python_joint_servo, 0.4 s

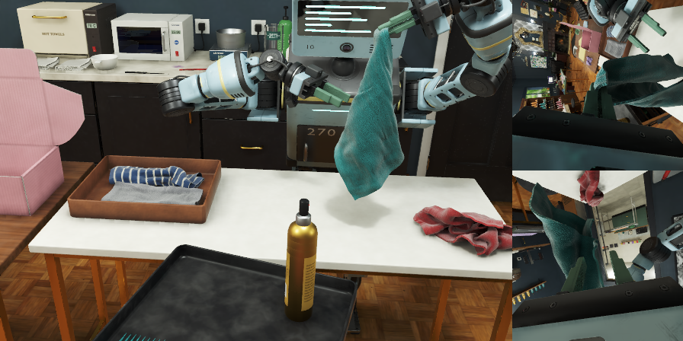R joints 133 48 -65 131 81 -44 34, 449 -17 1096, 42 86 -30, -90 44 -1, 41. L joints 152 21 -57 53 130 -89 58, 549 59 1286, 1 -88 -47, 0 47 -88, 3. Torso joints 263. Base. Camera 1700 -99 1477, -90 -10 -43, -11 99 1
right.servo_j([2.330, 0.835, -1.129, 2.281, 1.409, -0.765, 0.588])
right.gripper.move(0.041)
left.servo_j([2.660, 0.364, -1.001, 0.927, 2.269, -1.552, 1.019])
left.gripper.move(0.003)
torso.move(0.263)
base.move(0.000, 0.000, 0.000)

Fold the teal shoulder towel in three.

right.servo_j([2.322, 0.759, -1.151, 2.226, 1.350, -0.769, 0.606])
left.servo_j([2.661, 0.363, -1.001, 0.926, 2.268, -1.553, 1.019])
left.gripper.move(0.004)
